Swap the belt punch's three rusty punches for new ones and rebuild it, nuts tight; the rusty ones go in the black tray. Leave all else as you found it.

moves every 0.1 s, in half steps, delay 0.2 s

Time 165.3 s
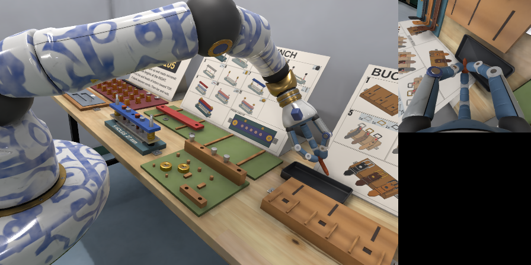C526 R581575383548571448456571555010t500489646i511507646m486508647e501505357

R518530473
R520540467
R516542472
R510534484
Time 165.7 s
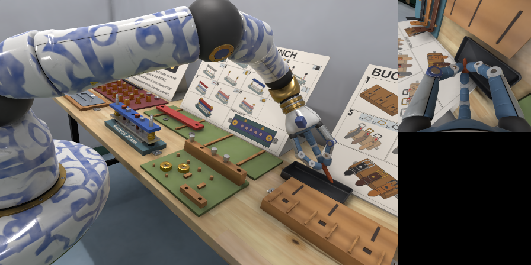C526 R584579379548571448456571555010t500489646i511507646m486508647e502507356

R505524493
R503512497
hold
hold
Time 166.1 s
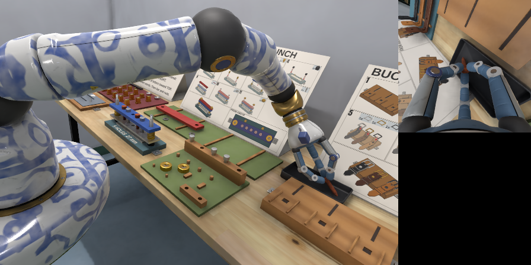C526 R586586376548571448456571555010t500489645i511507646m486508647e503511355

hold
Rt500502499i494499498m507497497
Rt500500501i499500500m501500500
Rt500499500i501500500m499500500
Rt500498500i501501500m499501500
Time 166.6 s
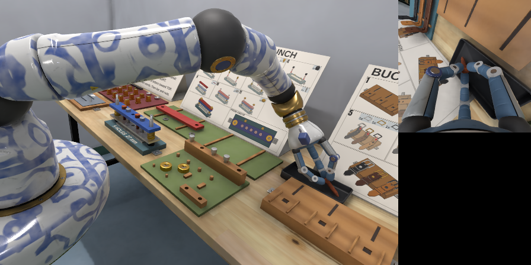C526 R586586376548570448456571555011t500489645i511507646m486508647e503511355

Rt500498499i502501499m499501499
Rt500497499i502501499m498501499
Rt500497500i503502500m497502500
Rt500497500m498501500
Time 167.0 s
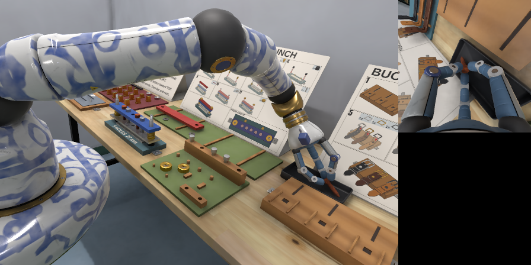C526 R586586376548571448456571555015t500487645i513508646m484510647e504511355

Rt500496501i502501500m499500500
Ri502500500m501499500
Rt500497501
Rt500498501
hold
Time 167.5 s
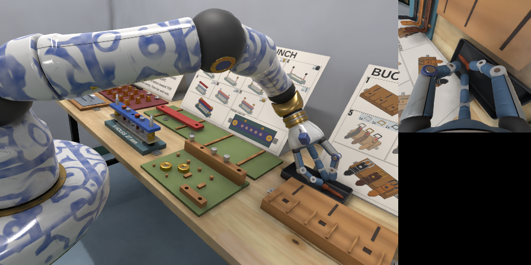C526 R586586376548571448456571555022t500482646i516510646m482510647e504511355

hold
R494478506506502502500e499488491
R482454515511504504500e495472483
R462438518520510509500e489452473
R441432523531514515500e485440459
R417446517534518517500
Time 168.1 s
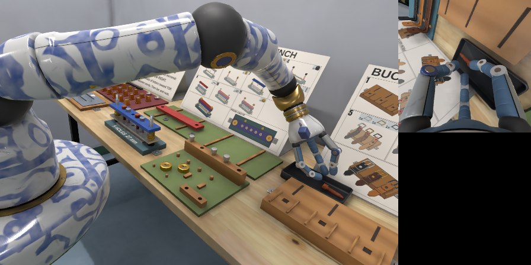C526 R584581378547573451456568559023t500481646i517510646m483510647e503508353

R399468510536520519500
R390480509535522521500
R389482507534522523500e478458432
R389484507534522525500e478468431
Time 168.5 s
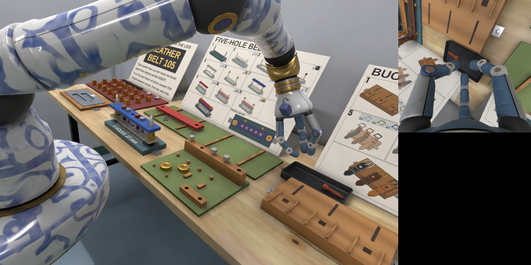C526 R567571382533588466458546578023t500481646i517510646m483510647e499494341

R389484507531524526500e477474434
R393488508530524528500
R402496507527520527500
R433516503519514519500
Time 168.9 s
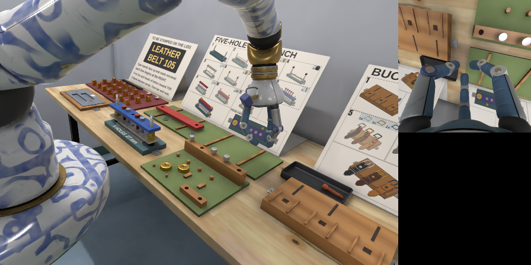C526 R542567385515598486468519593023t500481646i517510646m483510647e493485327

R465532502510508512500
R487524502505504508500
hold
hold
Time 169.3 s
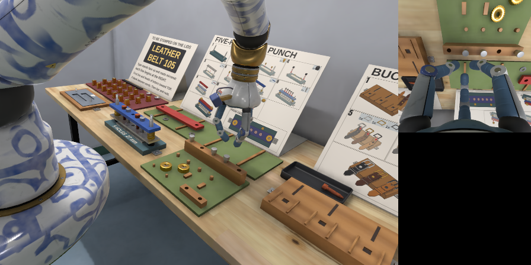C526 R526570387502600499477501597023t500481646i517510646m483510647e490483318

R500502500500500500500
hold
R498502499
R495510492
